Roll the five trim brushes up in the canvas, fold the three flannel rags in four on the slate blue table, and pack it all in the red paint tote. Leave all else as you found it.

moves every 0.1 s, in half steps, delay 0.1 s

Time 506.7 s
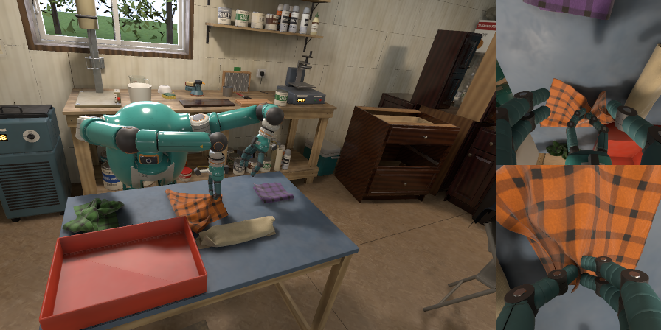C528 R484654476503600504466497594000t500491644i512508645m488508645e408600466 L515633498466593483543500410067t500543646i512459647m488459647e532597579

R480440502502496491500
R480440502503496492500
R478442503503496492500
R479440504502496491500
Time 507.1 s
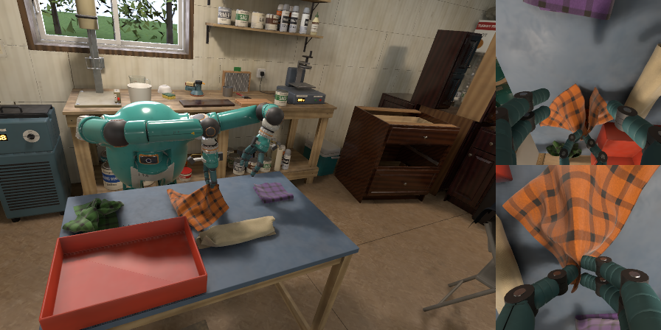C528 R480643476509599506463498593000t500491644i512508645m488508645e403594462 L515633498466593483544500410067t500543646i512459647m488459647e532597579

R480440502502496491500
R479442501502496494500e471468492
R477442500502496491500
R474442500503496490500
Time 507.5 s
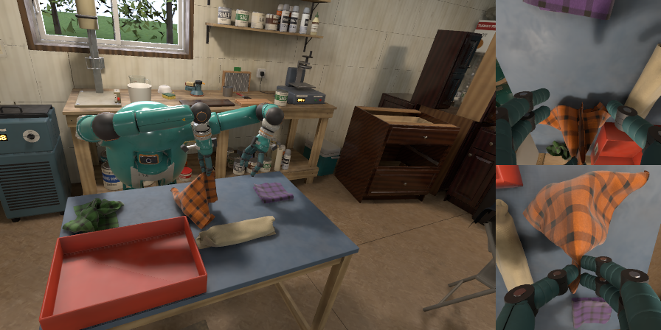C528 R476630477515599507460499592000t500491644i512508645m488508645e396588459 L515633498466593483544500410067t500543646i512459647m488459647e532597579

R473442499504498488500
R473444499504498488500
R473444499504498488500
R472444496504498488500
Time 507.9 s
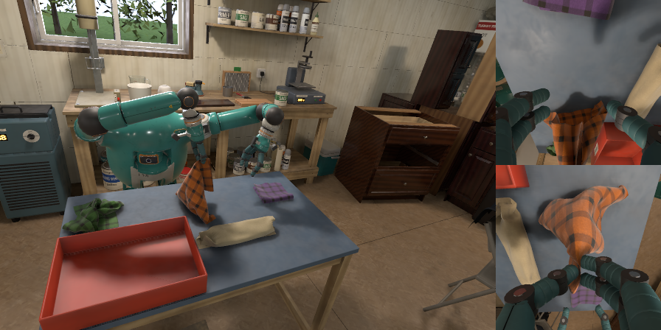C528 R470617477524597510459501591000t500491643i512508645m488508645e388584456 L515633498466593483544500410067t500543646i512459647m488459647e532597579

R472444496503498487500e459478491
R471444498503498487500
R471444498504498488500
R472442496504498488500
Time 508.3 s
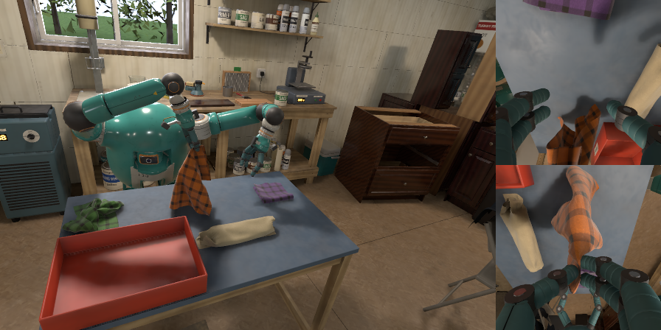C528 R464605476533594513458503591000t500491643i512508645m488508645e379580453 L515633498466593483544500410067t500543646i512459647m488459647e532597579

R474444497503498490500
R473444499503498490500
R471444498504498488500e464484497
R471446498504498488500
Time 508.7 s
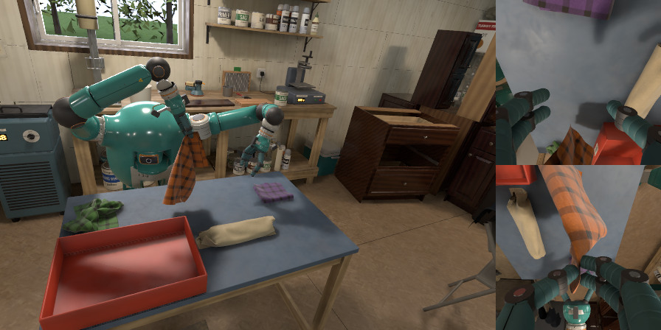C528 R458592475540590516457504590000t500491643i512508645m488508645e373577452 L516633498466593483544500410067t500543646i512459647m488459647e532597579

R478456498503500490500
R486470499501500493500
R493484499501500496500
hold
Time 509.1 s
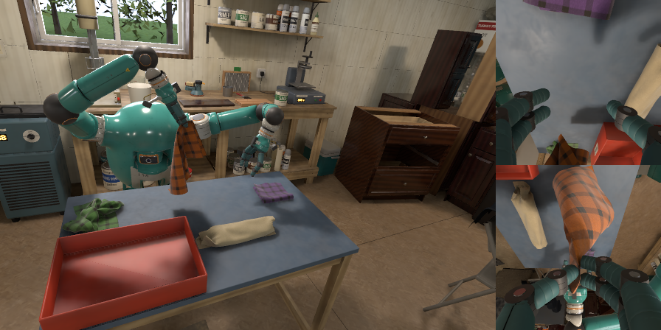C528 R454584475547587517457505590000t500491643i512508645m488508645e366574451 L515633498466593483544500410067t500543646i512459647m488459647e532597579

hold
hold
hold
hold
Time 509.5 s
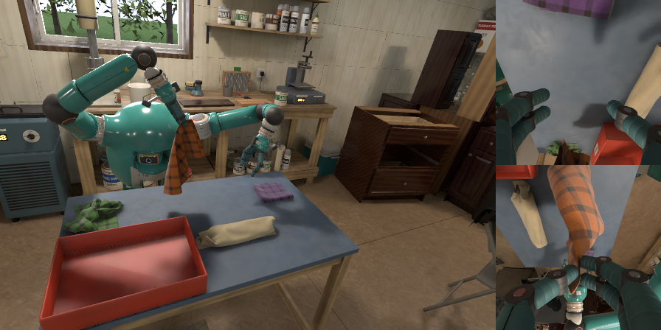C528 R454584475547587518457505590000t500491643i512508645m488508645e366575451 L515633498466593483544500410067t500543646i512459647m488459647e532597579

hold
hold
hold
hold
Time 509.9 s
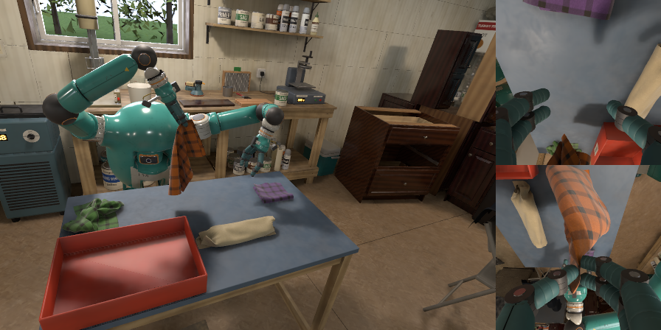C528 R454584475547587518457505590000t500491643i512508645m488508645e366575451 L515633498466593483544500410067t500543646i512459647m488459647e532597579

hold
hold
R500498500
hold
